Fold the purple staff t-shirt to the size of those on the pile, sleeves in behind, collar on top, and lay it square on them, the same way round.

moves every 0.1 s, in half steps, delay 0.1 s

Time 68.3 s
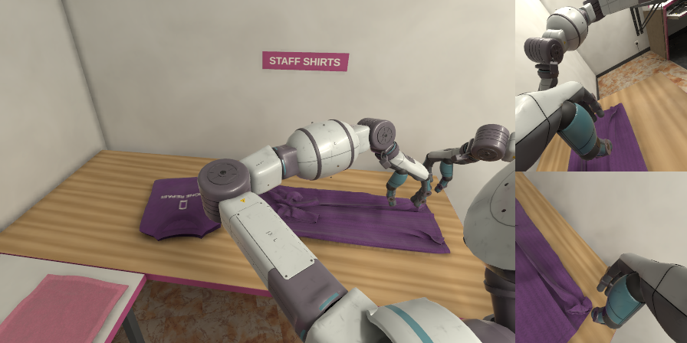C533 R651665479499600504476496597036t521530653i530586655m506586655e748608379 L606653439504600500400504499051t521477653i530406654m506406655e478610393

R540502493500506500500 L531500501500506500500e523502516 B500500514
R537500493500504500500 L528500501500506500500 B500500513
R533498491500504500500 L526500498 B500500512
R527498494500504500500 L523500498500504500500 B500500511
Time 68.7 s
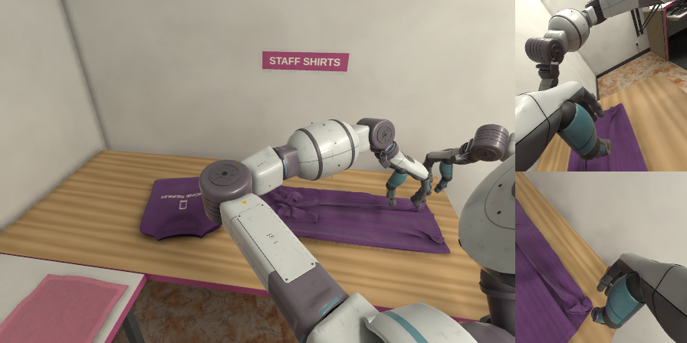C533 R651665479499600503476496597036t521530653i530586655m506586655e748611380 L606653440503600500400503499051t521477653i530406654m506406655e479610392

R523500495500504500500 L518500499 B499500509
R519500496 L517500501500504500500 B499500507
R517500495500502500500 L513500502 B500500505
R513500496500502500500 L508500500 B500500504
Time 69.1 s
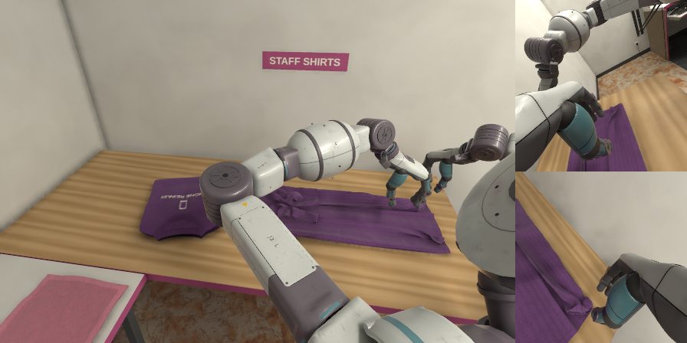C533 R651665479499600504476496597036t521530653i530586655m506586655e748613379 L606653439503600500400503499051t521477653i530406654m506406655e480610391

R507502499 L506500500
R503500500 B500500502
hold
hold
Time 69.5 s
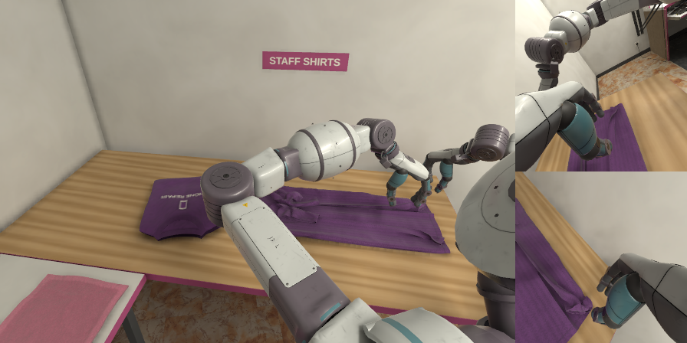C533 R651665479499600504476496597036t521530653i530586655m506586655e748614379 L606652439503600500400503498051t521477653i530406654m506406655e479610391

hold
L504502499t500496500i500502500m500503500
R500502500500498500500 L509502497t500494500i500504500m500505500
R500506500500496500500e503512500 L517506495500502500500m500505500
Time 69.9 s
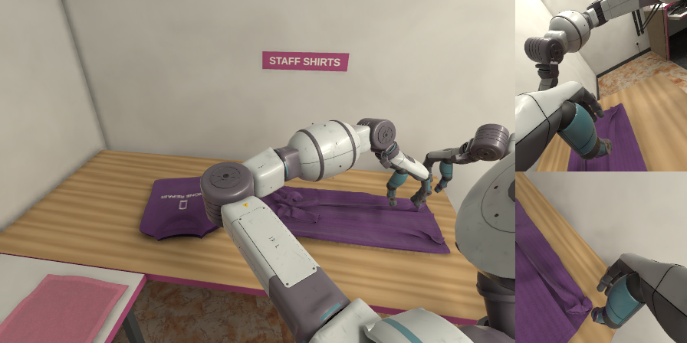C533 R651665479499600503475496597036t521530653i530586655m506586655e748614379 L607653439503600500400503498045t521474653i530408654m506409655e480610391

R500510500500494500500 L524510494500504500500t500496500i500504500m500505500
R499514501500492500500 L533516491500506500500i500504500m500503500
R499516501500490500500 L537522490500506500500t500494499m500502499
R497518500500490500500e504516499 L544524489500506500500t500501500i500500501m500501500
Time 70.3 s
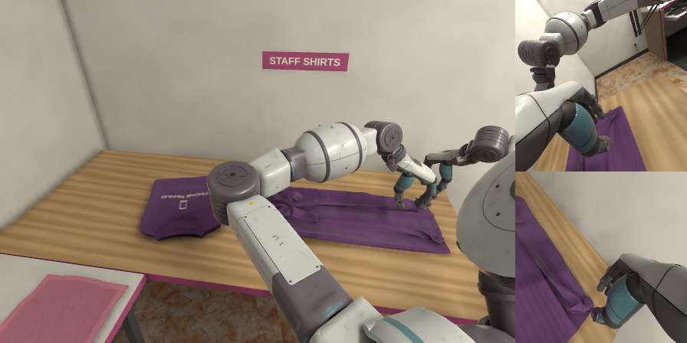C533 R651668479499600503470497595036t521530653i530586655m506586655e749616379 L613656438503600500400503502036t522470653i530413654m506414654e484612394

R497520500500490500500 L546528487501506501500t500499500i500501500m500501500
R499524501499488501500 L546530487501508501500t500502500i500501500m500499500e536508521
R497522503500488503500 L544532489500508500500m500499500e535512520
R497524500501488501500 L544534489500508500500t500501500e533514518
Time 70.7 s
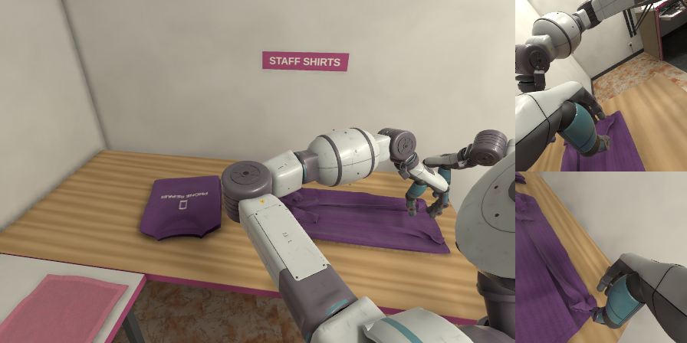C533 R650672480499600503463497593036t521530653i530586655m506586655e749619379 L622662435502600500400502507036t521470653i530414655m506414654e492614398

R496522501500488500500 L541536489500508500500
R496524501500488500500 L539538489500508500500
R496526501500488500500 L536540491500506500500
R496526501500490500500 L534540493501506501500
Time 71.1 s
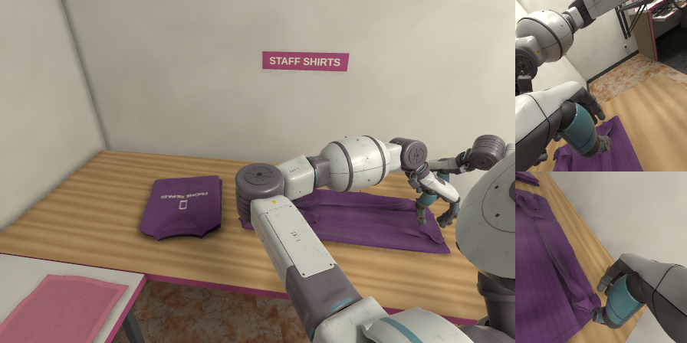C533 R649677480499600503455497589036t521530653i530586655m506586655e749619379 L630670433502600499401502512036t521470653i530414655m506414654e498618401

R496524501500490500500 L534542493501508501500e532518514
R496526501500490500500 L536544491e531518512
R499528501499492501500 L534546493501506501500e531520512
R499530501 L526548492e525522509
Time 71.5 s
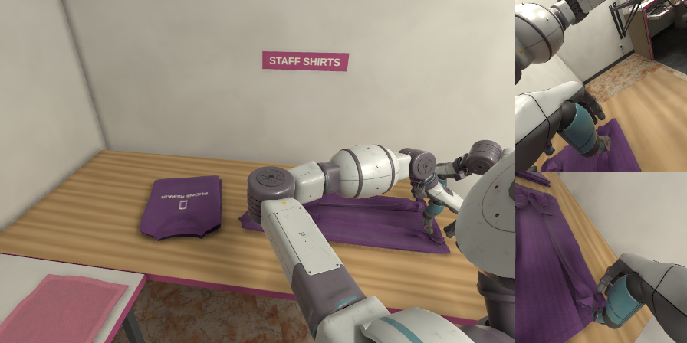C533 R648682480498600503449497586036t521530653i530586655m506586655e748620380 L637679431501600500401501517036t521470653i530414655m506414654e505622404

R500532500500498500500 L516548496501504501500e517524506
R499528499 L506542497500502500500e508522503
R499526499 L501536499e504520502
R500516500 L500526500
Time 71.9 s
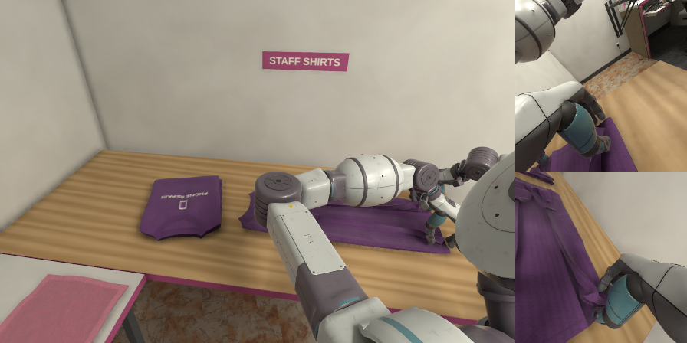C533 R648689480499600503448497586036t521530653i530586655m506586655e748621381 L639688431500600500402500519036t521470653i530414655m506414654e508627405

R500510500 L500516500
L500508500
Ri500501500
hold
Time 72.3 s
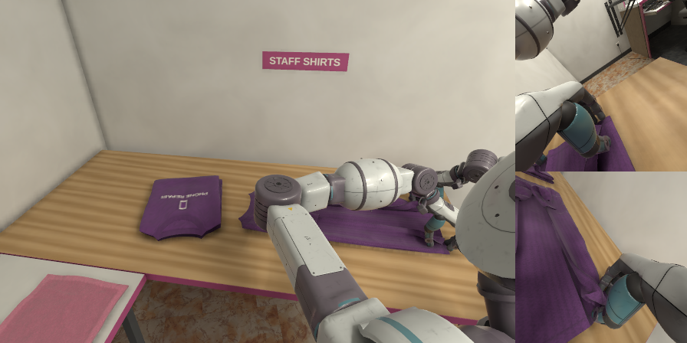C533 R648689480498600503448497586036t521530653i530586654m506586654e748621381 L639690431500600500402500518036t521470653i530414655m506414654e508628405

L499502501
Ri501501500
R501504501t500502500i500499500m500498500 Lt500499500i500501500m500501500
R500504503t500505500i500496500m500495500 L497504500499500499500t500496500i500505500m500505500
R498504504 L496506501500500497500
Rt500504500i500496500m500495500 L493506501500500497500t500496500i500505500m500505500
R498504504t500504500i500496500m500495500 L493504501t500497500i500505500m500505500
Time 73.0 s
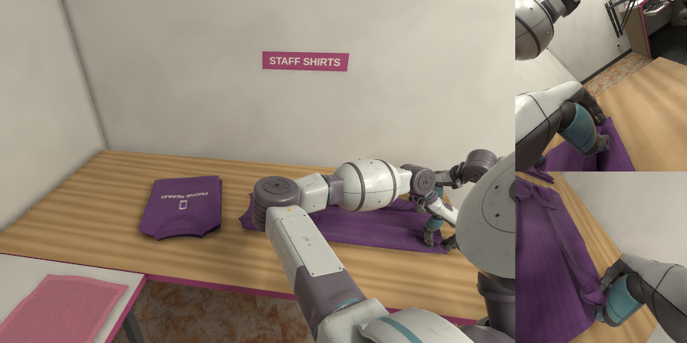C533 R648689481498600503448497585027t521534653i530582654m506581654e748621381 L638690431501600500402501518028t521467653i530419655m506419654e506629404

R498504504t500504500i500496500 L494504503t500497500i500505500
R498504504t500504500i500496500m500496500 L496506501t500498500i500505500m500505500
R498504504t500504500i500496500m500496500 L493504501t500497500i500505500m500505500
R497504506t500505500i500495500m500496500 L493504501i500505500m500505500
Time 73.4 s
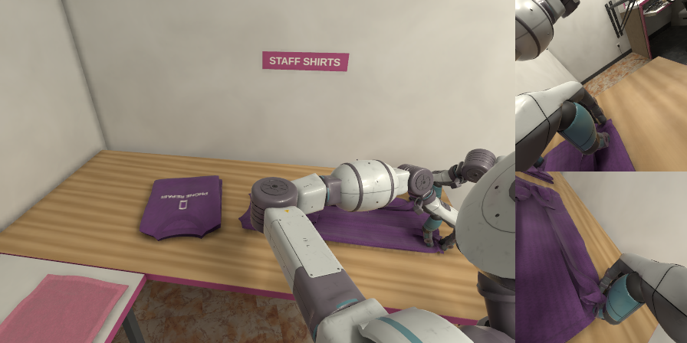C533 R648689481498600503448497585018t521538653i530577655m506576654e747621382 L637690431502600500402501519017t521463653i530425655m506425654e505629404

R497504506t500505500i500495500m500496500 L493504501t500498501i500505500m500505500
R498504504t500505500i500495500m500496500 L494504503t500498501i500506500m500505500
R498504504t500505500i500495500m500496501 L493504501t500497501i500506500m500505500
R498506504t500506500i500494500m500496501 L493506501t500495500i500506500m500505500
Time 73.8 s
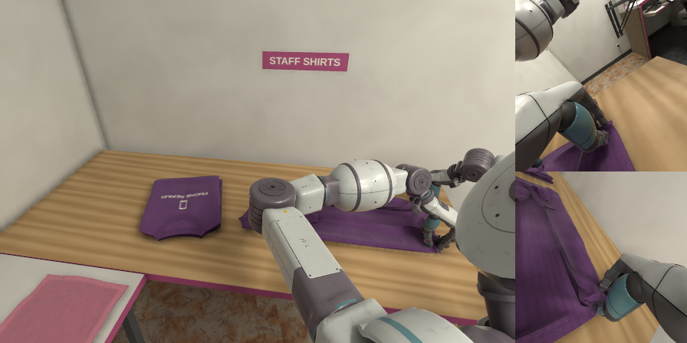C533 R647689482498600503448497586008t522543654i530572655m506571654e747621383 L636690431502600500402502519008t522459653i530431655m506430655e504629404

R497506506t500506499i500494499m500495500 L493506501t500494500i500507499m500505500
R498506504t499507500i500494500m500495500 L494506503t500494500i500508499m500506500
R498506504t499507499i500494500m500495500 Lt500498499i500506498m500507499
Rt499502499i500494499m500495500 Lt500495499i500504499m500503499
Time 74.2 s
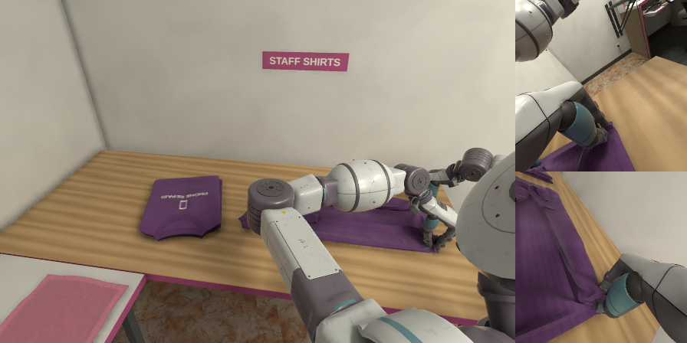C533 R647689483498600503448497586001t522545655i530567656m506566655e746620384 L635689432502600500402502519004t521458654i530435656m505434656e503630403

Rt500512497i500493498m500497499 L499508501t501482495i499512496m501506497
Rt502525491i499486494m500494496 Lt503469489i499519492m501510494
Rt503537485i499479490m501491494 Lt504461484i499525488m501513493
Rt504541482i499476488m501489494 Li498525488m501513493
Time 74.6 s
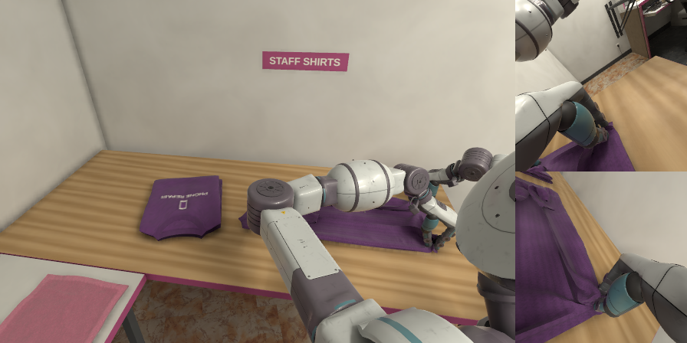C533 R646689483498600503448497585000t521546654i528566655m506564654e746620384 L635690432502600500402502518001t521457654i530436655m505435655e503630403

hold
Rt505539483
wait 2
R500498503 L499500501
R497490503500498500500 L496490501499500499500
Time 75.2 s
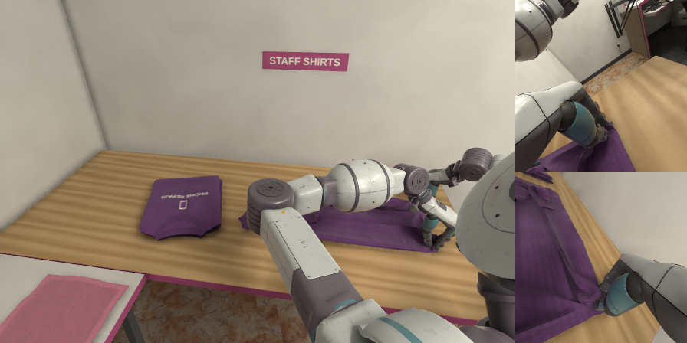C533 R646689483498600503448497586000t521548654i528567655m506562653e746620384 L634689432501600500402501518001t522456654i531435655m505435655e503630403

R490472504 L489472502e487488495
R481456504499498499500 L483456502499500496500e479480492
R473440506499498499500 L476440503500500494500e475476491
R467436506497498497500e481474523 L470434506499500493500e469480488
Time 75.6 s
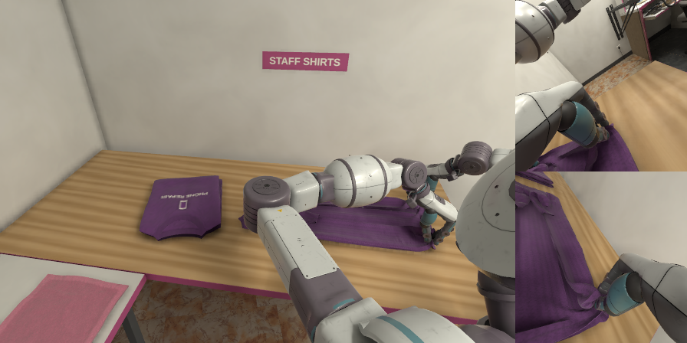C533 R643681484499600502447497585000t521548654i528567655m506562653e745618386 L631682432504600500402504518001t522456654i531435655m506435655e499626402

R463432510497496500500e478468526 L464432509
R460434510497496500500 L460436507497500494500
R457438510 L457438507499500493500
R453440508499498499500 L454440510497500494500
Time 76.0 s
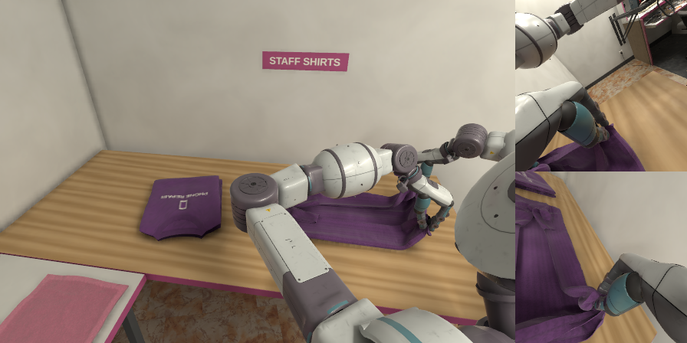C533 R637669486499600501445499584000t521548654i528567655m506562653e741614390 L625669433508600499402508518001t522456654i531435655m506435655e494623400

R456446508499498499500 L456448508499500496500e467486482
R460456507499498499500 L461458509499500496500e471486483
R472472505 L472472505
R481484504500498500500 L481482504499500499500
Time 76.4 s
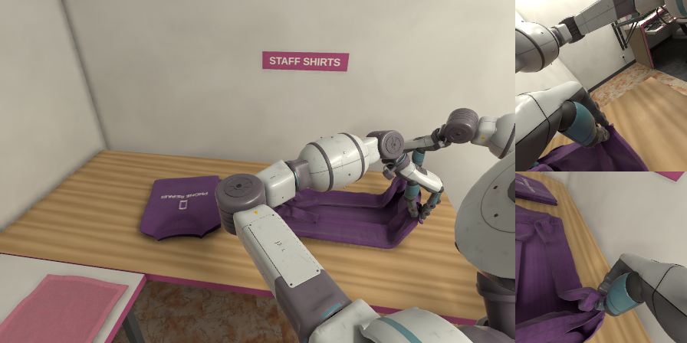C533 R627659487500600500444500583000t521548654i528567655m506562653e735608398 L616659435512599498402512518001t522456654i531435655m506435655e485621395

R494492503 L491492503
R499496501
hold
hold
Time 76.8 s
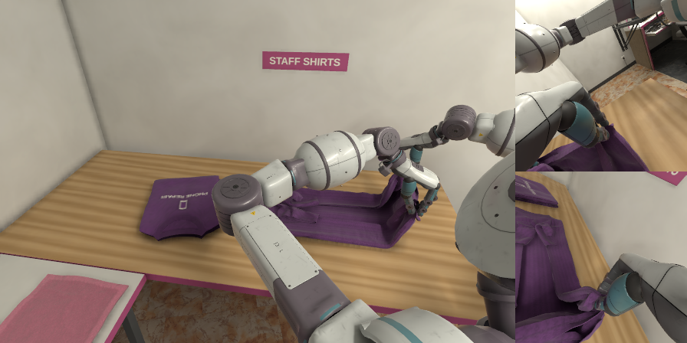C533 R626658488500600500444500583000t521548654i528567655m506562653e734607398 L615658435512599498402512518001t522456654i531435655m506435655e485621395

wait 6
R497498500 L497498500
R496494501 L496494501
R491486503 L491486503
R486480505499500499500 L486480502500500497500
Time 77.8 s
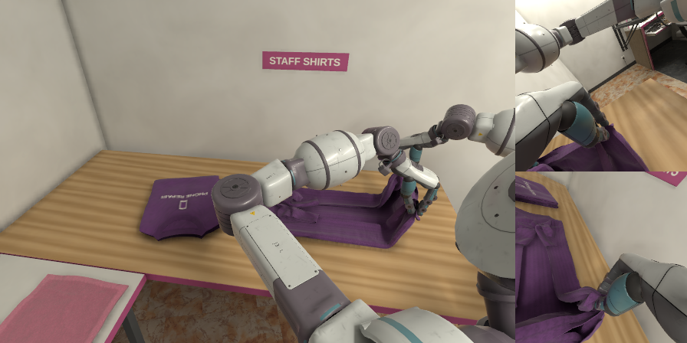C533 R626656488500600500444500583000t521548654i528567655m506562653e733607399 L614656436512599498402512518001t522456654i531435655m506435655e484621395

R479474506 L479474503
R473468506 L473470503
R467462509499498499500 L467464506500500497500e479490487
R463456510 L463460507499500496500e478488485
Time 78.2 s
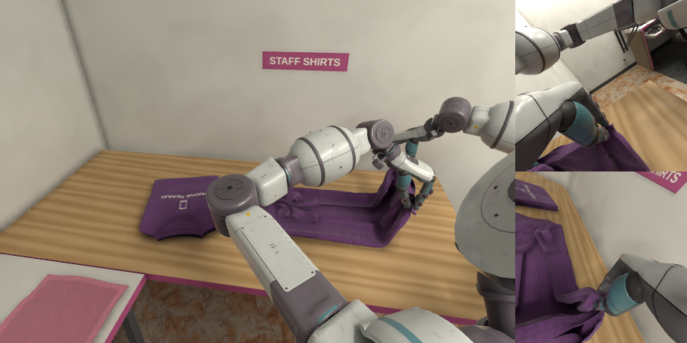C533 R621651489500600499443501582000t521548654i528567655m506562653e730604401 L610651436513599498403513518001t522456654i531435655m506435655e482620393

R454452513499498499500 L454454510499500496500e477486484
R449450512e458486534 L449452509499500496500e475488482
R443452515499500499500 L444454511499500496500e468496478
R441458516497500497500 L439458513499500496500e472496479
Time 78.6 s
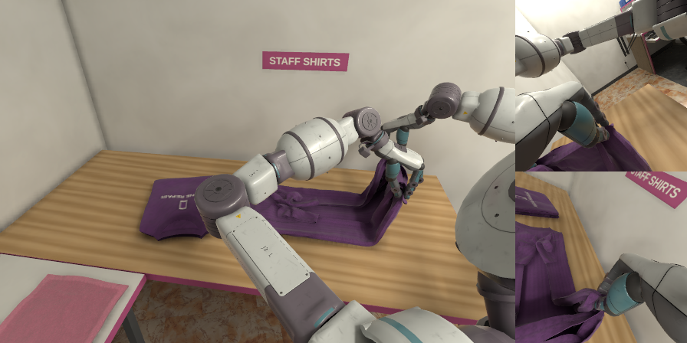C533 R611640492501600498443503582000t521548654i528567655m506562653e720599410 L599641438517599497403517518001t522456654i531435656m506435655e475618389

R437460518497498497500 L437460515499500496500e471496478
R434460517 L433462513499500496500e470496476
R431466517499498499500 L432466512499500496500e470500476
R429464517499498499500 L430466516499500496500e473496476
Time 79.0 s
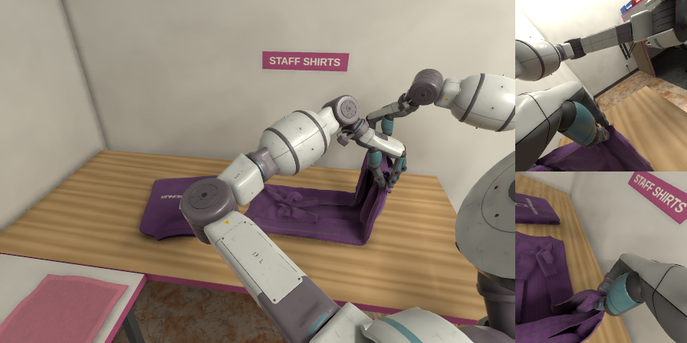C533 R598632496503600496442505581000t521548654i528567655m506562653e708593417 L586633441520598497404521518001t522456654i531435656m506435655e468617384

R426470517499496499500 L427468516499500496500e473500476
R426472517499496499500 L424472516499500496500i497526488e473502476
R424480519497498497500 L424478516499500496500e475506479
R424482519 L423480517499500496500e477502478
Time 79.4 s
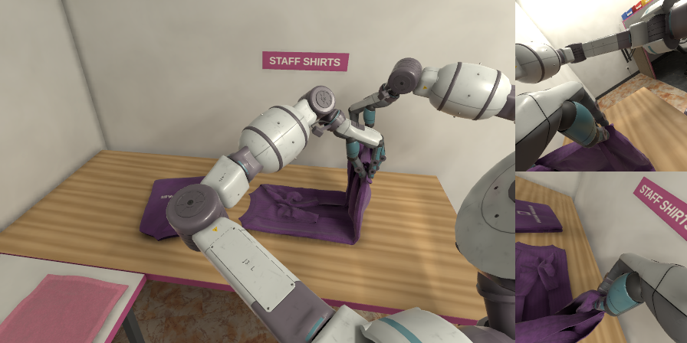C533 R584627499504600494440507580000t521548654i528567655m506562653e697589422 L573628444523597496404524518000t522456654i531435656m506436655e464618380

R426492517499498499500 L423490514m501512494e478504479
R426496517499498499500 L423496514499500496500e478506479
R424506516497500497500 L424506516t504462484e479512481
R423510517497500497500 L419510518500500497500e478512477
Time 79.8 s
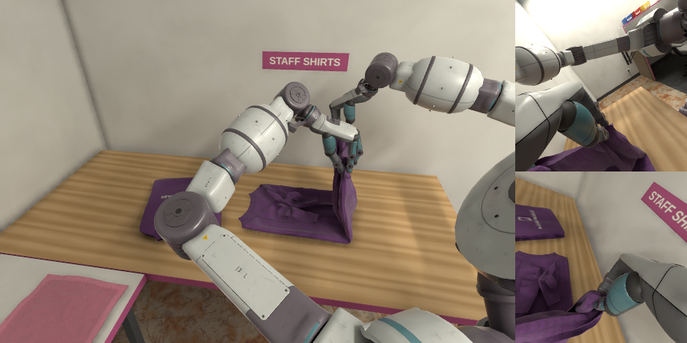C533 R567625503506599492440510579000t521548654i528567655m506562653e677586429 L556625448527596495405527518000t522456654i531435656m505436655e458620374

R424518516497500497500 L420518517500500497500m502512494e480518478
R426520517497500497500 L422520516499500496500e481516480
R427524516497500497500 L424524516e484516482
R427524516497500497500 L424524516499500499500e486512485
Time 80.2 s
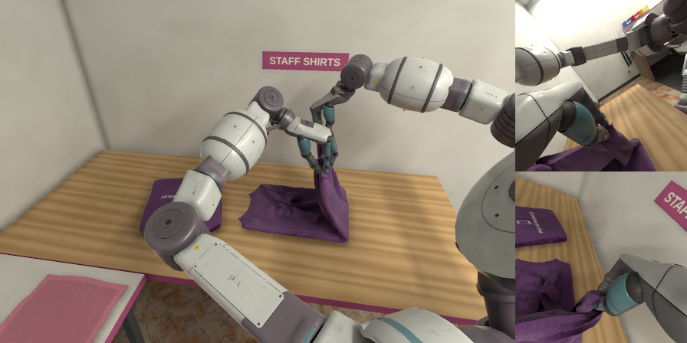C533 R552629507508599489440514579000t521548654i528567655m506561653e660587433 L539629451529595495406530518000t522456654i531435656m507436655e454623370

R432528515497500497500 L429528514499500499500e486518483
R432528515 L432530515499500496500e488516484
R436536513499500499500 L433538513
R436542513499500499500 L436544513499500496500
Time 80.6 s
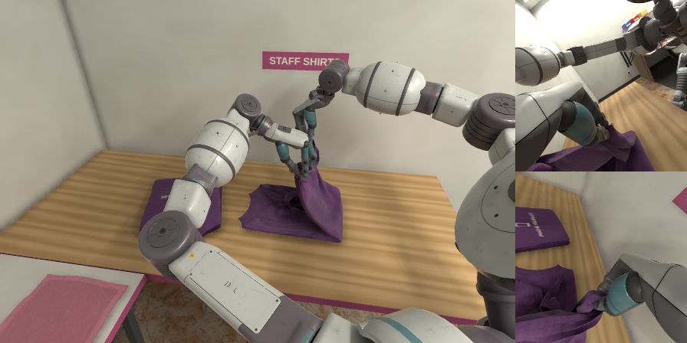C533 R538635510510599486440517578000t521548654i528567655m506561653e644590435 L525636454532595494407533517000t522456654i531435656m507436655e451627367

R439552513497500497500 L440550512499500496500
R440556512 L441554513499500496500
R444560511499500499500 L444558514500500497500
R447560511499500499500 L447560511500500497500e496524493
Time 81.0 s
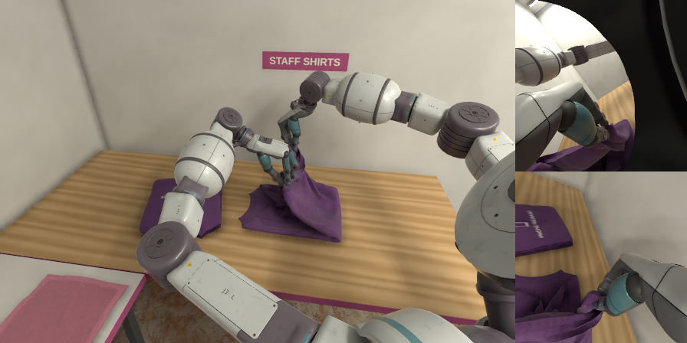C533 R526647512512598484440520578000t521548654i528567655m506561653e629596436 L513646457535593493408536517000t522456654i531434656m507436655e450633365

R452562510499500499500 L452562510499500496500e497520494
R453562508497500497500 L453562508499500496500
R459560508 L459564508499500496500
R463562507497500497500 L463562507500500497500
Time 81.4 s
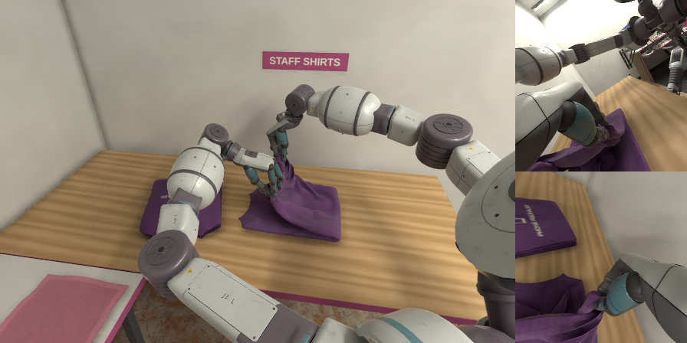C533 R517659514513597482441523577000t521548654i528567655m506561653e616605435 L504659459539592493410539517000t522456654i531434656m507436655e450639364

R469558507 L470558506500500497500
R474554505499500499500 L474552505e503518500
R479544503499500499500 L479548503499500499500e503514500
R483538502 L481540504e504512502
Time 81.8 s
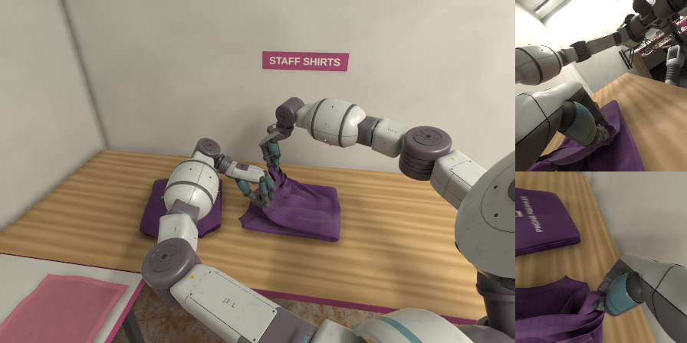C533 R511670516515597480441525577000t521548654i528567655m506561653e606612433 L498670460540591492410541517000t522456654i531434656m507436655e450643364

R486532502 L486534502499500499500e504514502
R491526503500500497500 L491524503e504510502
R496518501 L496518501e503508500
R496508501500500500500 L496510501e501504499
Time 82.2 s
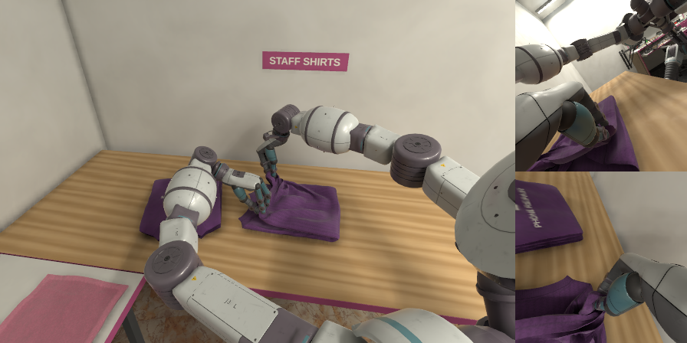C533 R509676516516597479441526577000t521548654i528567655m506561653e601615432 L496676461541591492411542517000t522456654i531434656m507436655e451646365

Le500502497
R500502500
hold
L500500500501500499500
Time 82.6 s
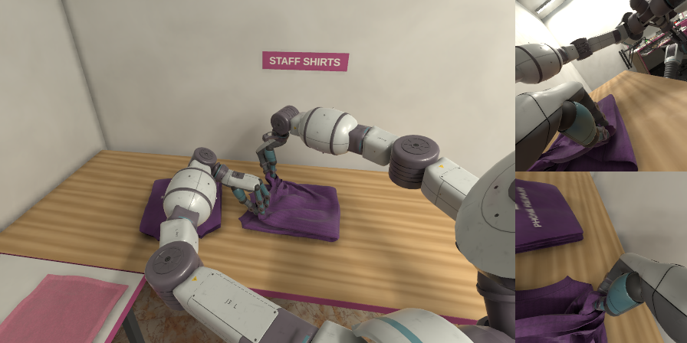C533 R509676516515597479441526577000t521548654i528567655m506561653e601616432 L495676461541591492411542517000t522456654i531434656m507436655e451646365

hold
L500500500
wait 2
R496500501 L497500500500498503500
R490502501 L493502498
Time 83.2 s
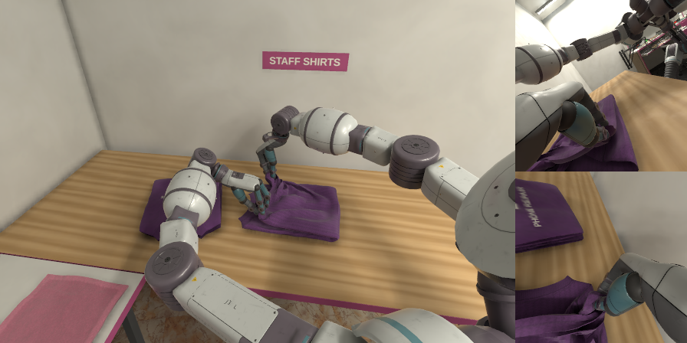C533 R509676516515597480441526577000t521548654i528567655m506561653e601616432 L496676461542591492411542517000t522456654i531434656m507436655e451646365

R483506499 L487504495501496507500
R479510501501502501500 L483508494502492511500
R474514502 L482508495502490514500
R477514502503504500500 L479512495501490516500
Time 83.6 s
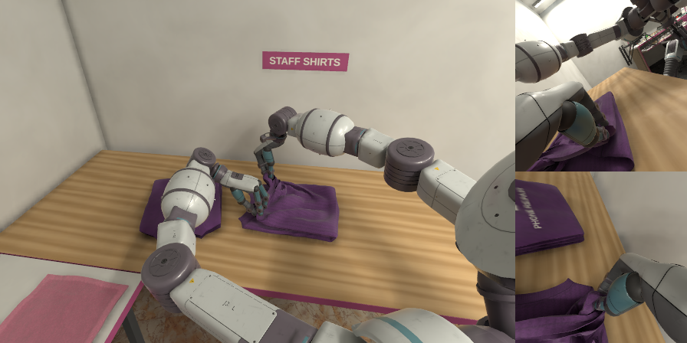C533 R505678516515597480442525577000t521548654i528567655m506561653e595618429 L493678460536593495408536513000t522456654i531434656m507436655e448645361

R480518502504504502500e480520494 L480516496501492516500
R483520502 L482518498502492514500
R487522501503502503500 L487520498502492514500e486490483
R489520500504502502500 L490522498501492513500e488490484
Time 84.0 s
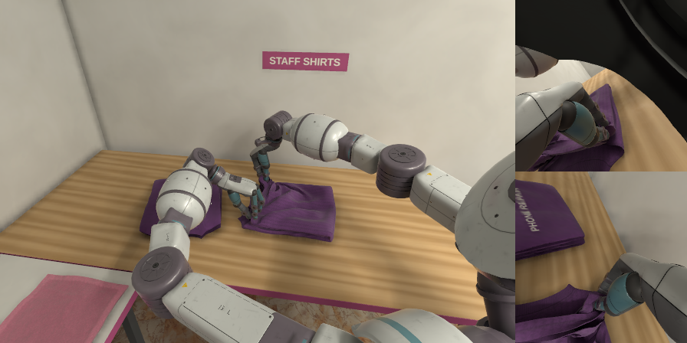C533 R501682517513597481443523579000t521548654i528567655m506561653e591622428 L489681460526596498404527508000t522456654i531435656m507436655e446643358

R494514500504502502500 L490518498500494508500
R496512498503500503500 L494512500501496504500
L497506500
hold
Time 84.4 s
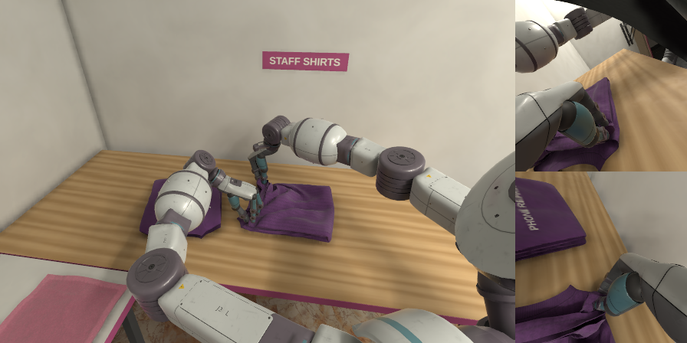C533 R500685517512598483443521580000t521548654i528567655m506561653e593623429 L487684460521598499402521505000t522456654i531435656m507436655e444643356

hold
L500502500499500501500
hold
hold
